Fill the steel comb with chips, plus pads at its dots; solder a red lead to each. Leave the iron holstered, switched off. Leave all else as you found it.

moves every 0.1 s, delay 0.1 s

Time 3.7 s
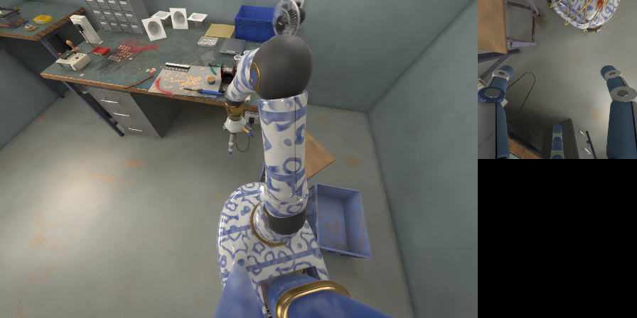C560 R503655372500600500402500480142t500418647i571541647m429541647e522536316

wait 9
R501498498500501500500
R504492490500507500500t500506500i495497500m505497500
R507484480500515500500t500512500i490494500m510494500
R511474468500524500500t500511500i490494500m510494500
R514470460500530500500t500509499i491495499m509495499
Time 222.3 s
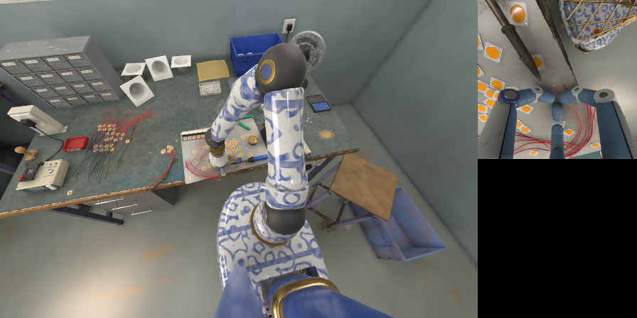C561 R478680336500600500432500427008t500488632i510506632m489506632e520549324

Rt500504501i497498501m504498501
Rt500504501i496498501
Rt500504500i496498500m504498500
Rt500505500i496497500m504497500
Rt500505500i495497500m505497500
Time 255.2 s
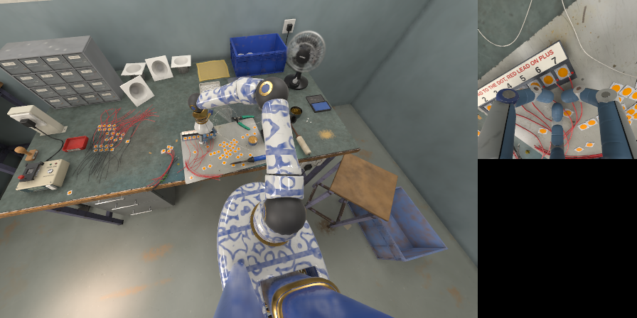C561 R457678379500600500566500425014t500485632i513508632m487507633e524581347

R487498501499500507500
R483499501498500510500
R483501501498499510500
R489503500
R496503500
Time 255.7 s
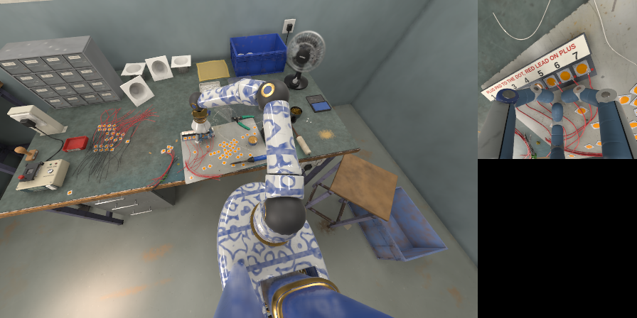C561 R450678379487599497566507425014t500485632i513508632m487507633e525584348

R500504499
R501504499
R501503498
R502501497
hold
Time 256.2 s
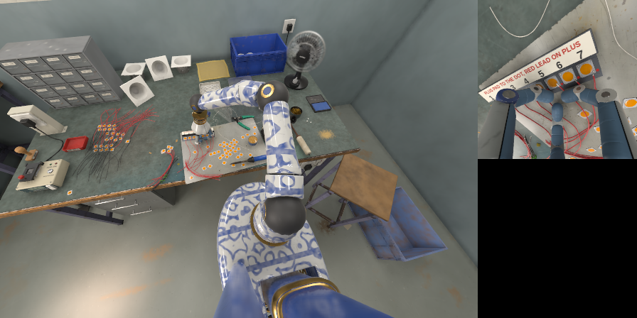C561 R450679378487599497566507425014t500485632i513507632m487507633e525585349

R501499499
R500497500
R501495500500500499500
R501496499501500493500
R501497498503500487500
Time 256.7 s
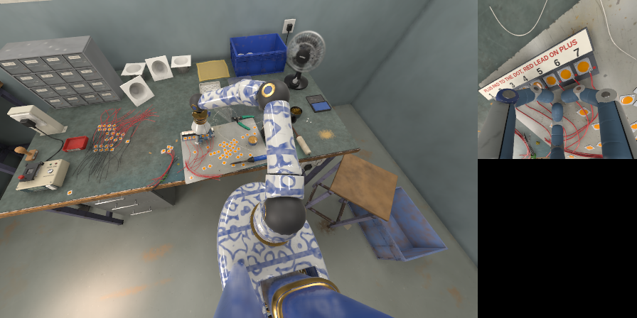C561 R451678378488599498566506425014t500485632i513507632m487507633e526584348

R500498499503500489500
hold
hold
hold
R500500499
hold
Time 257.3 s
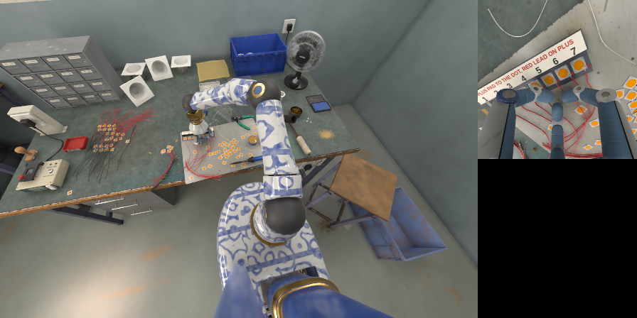C561 R451678378500600500566500425014t500485632i513507632m487507633e518582347

hold
hold
R491499498
R480498497
R468499494
R463500493
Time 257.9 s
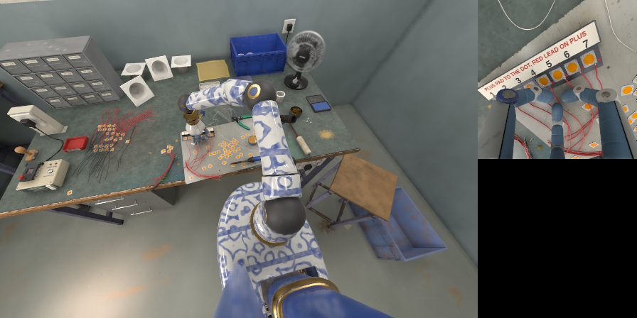C561 R446677377500600500566500425014t500485632i513507632m487507633e515583347

R466501494e473514498
R474502495
R486501498
R495500499500500500500
R500500500
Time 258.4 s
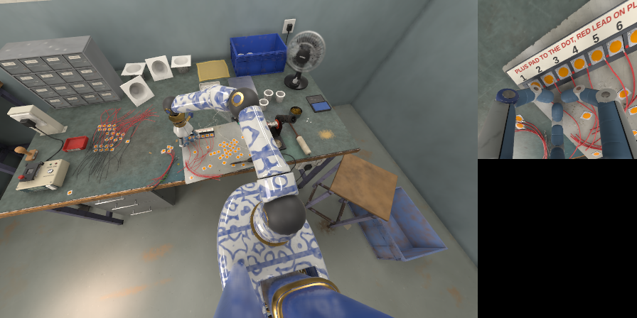C561 R433678374500600500566500425014t500485632i513507632m487507633e503588346

hold
hold
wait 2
R498498501499500504500
R496497502498500508500
R496498503498500510500
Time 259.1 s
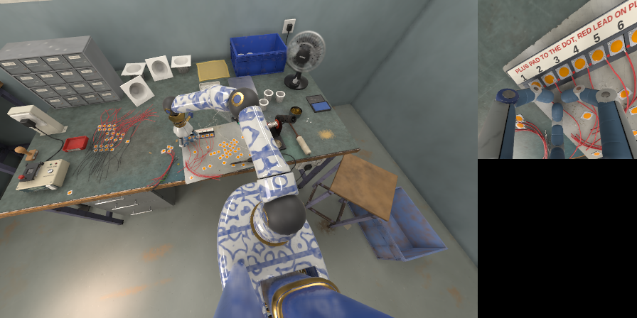C561 R432678374498600500566501425014t500485632i513507632m487507633e504588346

R495500502498500509500
R497502501499500506500
R499503500
R500504499
R500505499
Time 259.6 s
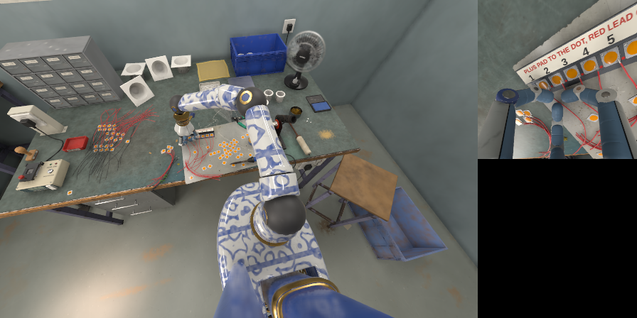C561 R430678375486599497566507425014t500485632i513507632m487507633e509589348

R502503499
R503501498
R502500498
hold
R500497500
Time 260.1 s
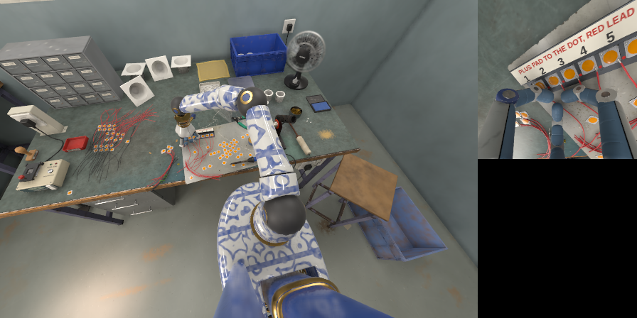C561 R431679375486599497566507425014t500485632i513507632m487507633e510589348

R501495500500500499500
R503496500501500492500
R505497500503500487500
R503498500503500489500
hold
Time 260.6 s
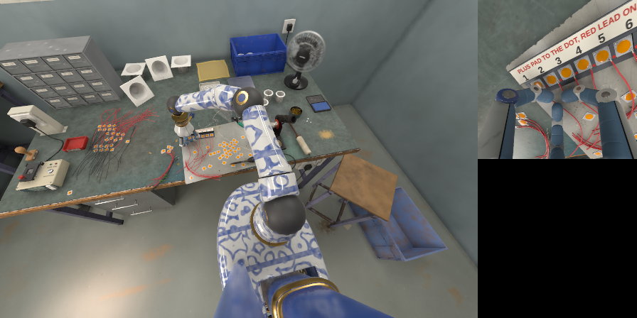C561 R432678375493600498566503425014t500485632i513507632m487507633e505588346

hold
hold
hold
R505499501499500504500
R510497503498501508500
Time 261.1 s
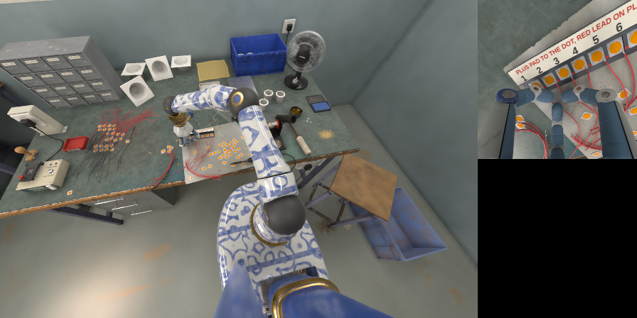C561 R433678375500600500567500425014t500485632i513507632m487507633e503588345

R514498504498501509500
R512500504498500509500
R507502502498500506500
R503503501
R500504499
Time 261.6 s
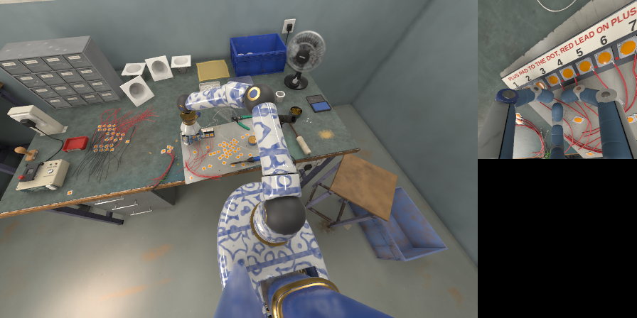C561 R437678376487599497565507425014t500485632i513507632m487507633e515586348

R500505500
R499503500
R498501500
R498500500
R499499500
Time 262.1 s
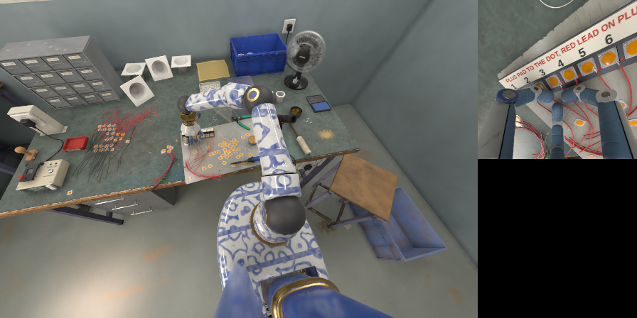C561 R437679376486599497565507425014t500485632i513508632m487507633e515587348

R500497500
R501495500501500499500
R504496499502500493500
R506498497503500487500
R504498498502500489500
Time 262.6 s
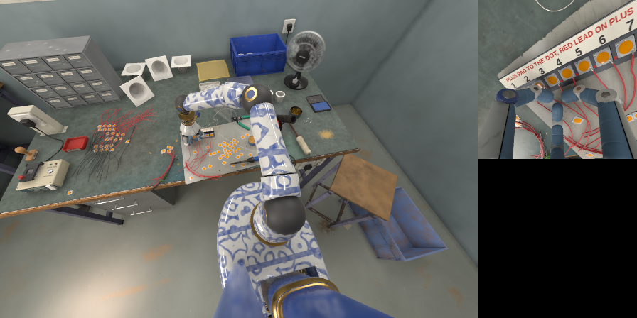C561 R438678376490599498565505425014t500485632i513508632m487507633e513586348

hold
hold
hold
hold
R501485499
R505469496500501500500e510483496
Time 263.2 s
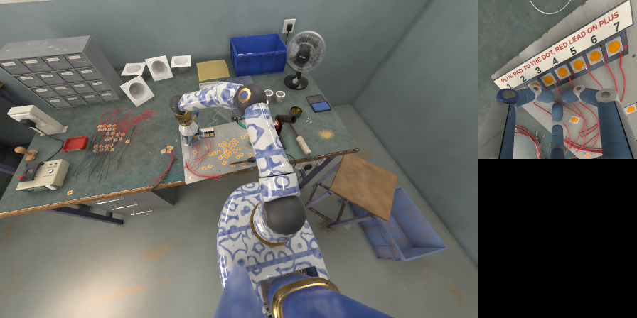C561 R439678376500600500566500425014t500485632i513508632m487507633e509585346

R521460484500506500500e525468492
R538462472499512499500e539456486
R550467464499517499500e545451479
R555474462498520499500
R558478462497524499500
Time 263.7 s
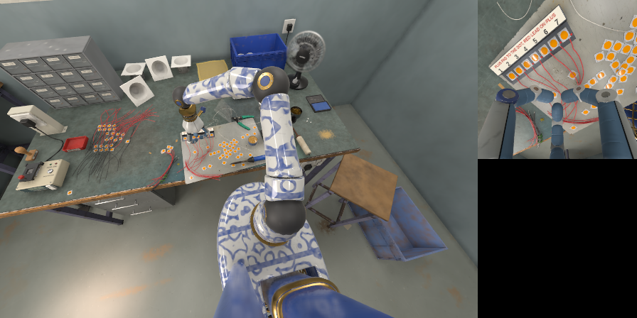C561 R452660366500600500554500416014t500485632i513508632m487507633e523567340

R559480464497529499500
R561481468497535499500
R562482474496541499500
R563482483495546499500
R564483491495548500500
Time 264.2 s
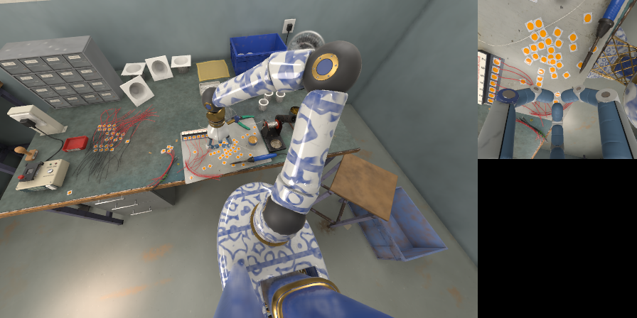C561 R483650348499600498501498400014t500485632i513508632m487507633e544544317

R565484498496548501500
R566486502496548501500
R566487506496549502500e508489461
R566488507496549503500
R567489508497548503500
